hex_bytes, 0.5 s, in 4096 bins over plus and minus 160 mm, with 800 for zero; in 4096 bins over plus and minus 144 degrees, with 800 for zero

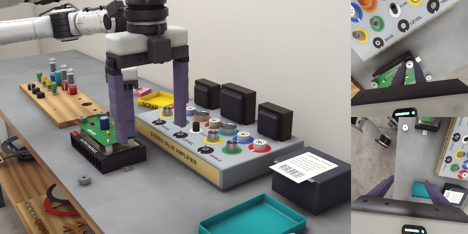R -48 272 648, 0 100 0, 83 0 56, 108. L -122 381 902, 0 100 0, 18 0 -98, 24. Camera 1288, -1 36 93, 100 3 0

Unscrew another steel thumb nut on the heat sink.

80080080080080080028E8008017FE801801472FFF
